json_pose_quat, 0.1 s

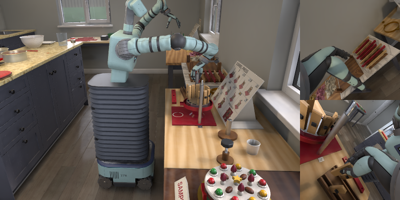R 519 -169 159, 1 0 -100, -93 -36 -1, 5, tips 12 30 104, 18 47 105, 4 48 105. L 378 416 429, 0 0 -100, -100 0 0, 81, tips 13 10 103, 18 -89 104, 3 -90 105. Base. Camera 322 -1637 629, -7 92 -39, 100 6 -2
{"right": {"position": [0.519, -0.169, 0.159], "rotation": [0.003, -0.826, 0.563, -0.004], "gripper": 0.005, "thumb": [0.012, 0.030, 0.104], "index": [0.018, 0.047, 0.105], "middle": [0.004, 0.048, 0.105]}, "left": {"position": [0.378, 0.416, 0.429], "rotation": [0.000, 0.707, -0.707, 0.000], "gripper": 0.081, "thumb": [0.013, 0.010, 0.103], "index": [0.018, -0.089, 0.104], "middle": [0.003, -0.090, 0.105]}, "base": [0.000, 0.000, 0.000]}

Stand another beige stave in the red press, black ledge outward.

{"right": {"position": [0.507, -0.182, 0.177], "rotation": [0.000, -0.887, 0.462, -0.003], "gripper": 0.000, "thumb": [0.014, 0.044, 0.099], "index": [0.017, 0.038, 0.102], "middle": [0.004, 0.044, 0.103]}}
